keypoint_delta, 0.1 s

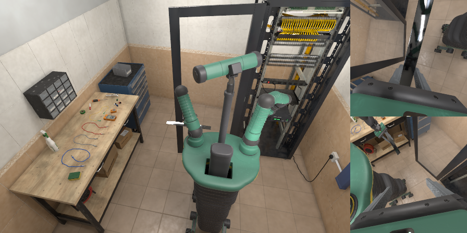R 620 1100 1194, -48 84 26, 51 3 86, 110. L 63 1347 1379, 9 94 33, -22 35 -91, 35. Base. Camera 2442, -3 67 75, 100 5 0

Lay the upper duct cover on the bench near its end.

R502501500499499500499499500 L501500500502496509498503491 B485522500
